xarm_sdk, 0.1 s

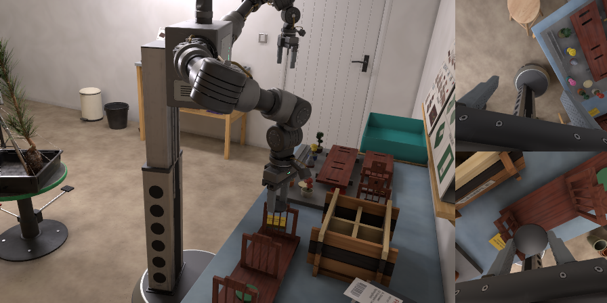R 368 -457 170, 0 1 -100, -51 -86 -1, 56. L 359 360 424, 0 0 -100, 50 -87 0, 110. Base. Camera 342 -1396 732, -12 91 -40, 99 15 4
right.set_servo_cartesian([368.0, -457.2, 169.8, -179.6, 0.1, -30.4])
right.set_gripper_position(432)
left.set_servo_cartesian([359.0, 359.6, 424.5, 179.9, 0.0, 29.9])
left.set_gripper_position(850)
base.move(0.0, 0.0, 0.0)

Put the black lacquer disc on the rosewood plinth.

right.set_servo_cartesian([361.4, -487.8, 124.6, -179.8, -0.1, -30.4])
right.set_gripper_position(357)
left.set_servo_cartesian([359.6, 360.3, 424.1, 179.9, 0.0, 29.9])
